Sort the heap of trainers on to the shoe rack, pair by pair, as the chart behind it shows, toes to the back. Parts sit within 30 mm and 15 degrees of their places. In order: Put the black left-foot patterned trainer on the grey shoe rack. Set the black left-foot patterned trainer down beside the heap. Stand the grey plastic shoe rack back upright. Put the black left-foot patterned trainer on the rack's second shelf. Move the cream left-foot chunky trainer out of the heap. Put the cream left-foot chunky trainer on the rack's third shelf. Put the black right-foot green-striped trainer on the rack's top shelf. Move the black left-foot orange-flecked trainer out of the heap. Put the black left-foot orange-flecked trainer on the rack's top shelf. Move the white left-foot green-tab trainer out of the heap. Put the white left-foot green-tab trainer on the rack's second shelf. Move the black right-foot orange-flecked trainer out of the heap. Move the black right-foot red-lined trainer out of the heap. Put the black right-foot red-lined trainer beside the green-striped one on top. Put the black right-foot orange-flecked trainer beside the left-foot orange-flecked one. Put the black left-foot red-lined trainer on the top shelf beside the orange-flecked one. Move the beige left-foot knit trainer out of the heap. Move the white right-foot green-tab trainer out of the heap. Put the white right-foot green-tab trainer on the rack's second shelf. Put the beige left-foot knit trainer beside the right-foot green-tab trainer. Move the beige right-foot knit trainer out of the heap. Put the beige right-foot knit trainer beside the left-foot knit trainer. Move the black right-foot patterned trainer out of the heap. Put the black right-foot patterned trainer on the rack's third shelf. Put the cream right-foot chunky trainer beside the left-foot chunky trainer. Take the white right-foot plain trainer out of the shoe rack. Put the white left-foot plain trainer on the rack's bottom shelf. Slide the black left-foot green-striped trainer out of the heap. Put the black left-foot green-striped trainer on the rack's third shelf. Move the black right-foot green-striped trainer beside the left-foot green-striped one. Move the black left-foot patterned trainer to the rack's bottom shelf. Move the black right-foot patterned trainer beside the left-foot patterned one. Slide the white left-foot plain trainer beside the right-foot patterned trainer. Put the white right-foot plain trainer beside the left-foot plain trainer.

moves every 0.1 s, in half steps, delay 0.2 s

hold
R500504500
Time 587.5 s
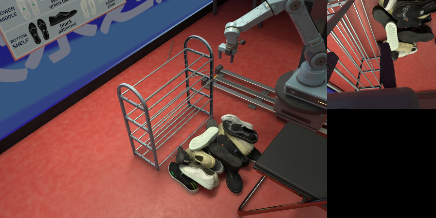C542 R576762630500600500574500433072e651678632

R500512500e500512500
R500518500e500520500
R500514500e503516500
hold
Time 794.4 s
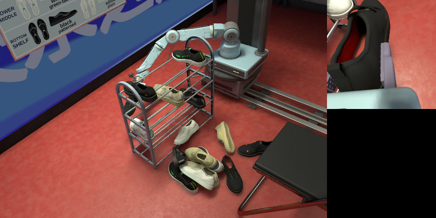C542 R411833662462530413408498540057e491770734

hold
hold
hold
R501498499
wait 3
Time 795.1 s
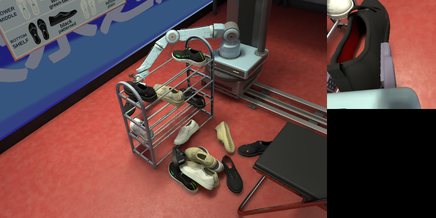C542 R411832661462530413408498540057e491769734

R507498490
R514498480
R518498473
R518498476
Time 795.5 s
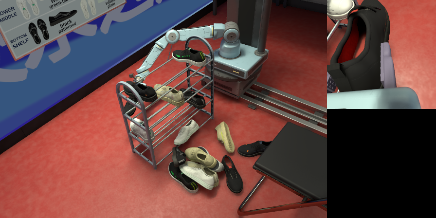C542 R413832659462530413408498540057e491769734

R518498476
R514498477
R511498477
R510498479
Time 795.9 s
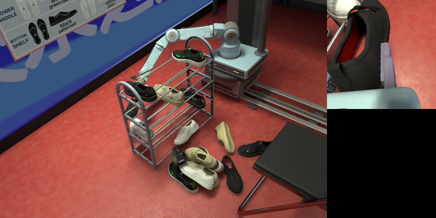C542 R416832654462530413408498540057e491767732

R511498477497498500500
R513498476
R511500477
R510500479
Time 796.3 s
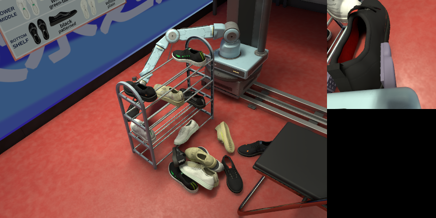C542 R418832650462530413408498540057e491767731

R511500477e499502496
R513498479e501500496
R508498486e500502497
Re499498499
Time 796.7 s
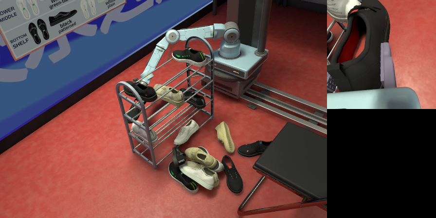C542 R420832645461529413408498540057e491768729

hold
hold
hold
R486496523
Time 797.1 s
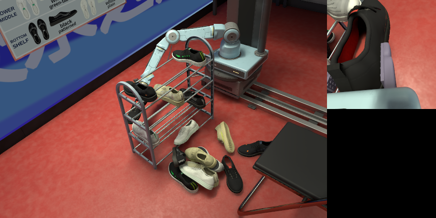C542 R421832644462530412408498539057e491768729

R472494545
R459490564
R456480567499504501500
R451448564497510503500
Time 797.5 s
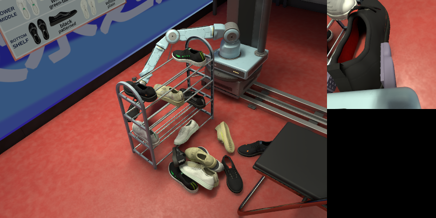C542 R416831652463529412408498539057e491767731

R452416551496518501500
R456390538496522501500e507428533
R463382534496524501500e511420534
R477378528497524500500e517410531
